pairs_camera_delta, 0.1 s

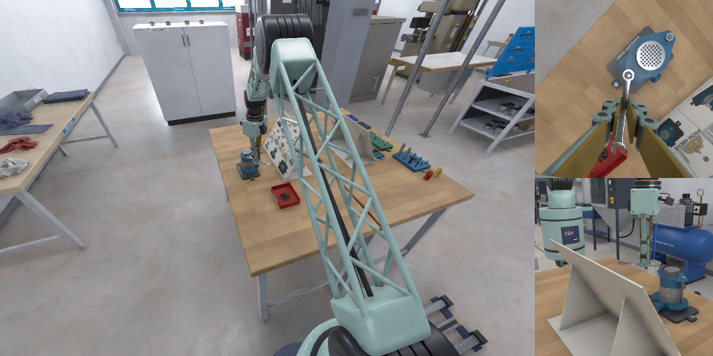R -62 -118 1179, 0 75 66, 53 -56 64, 12. Camera 858, 0 -75 -66

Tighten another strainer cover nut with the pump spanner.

position x=-2 y=-11 z=-7 rotation rx=-0.2 ry=-2.2 rz=-2.0 grip=-12
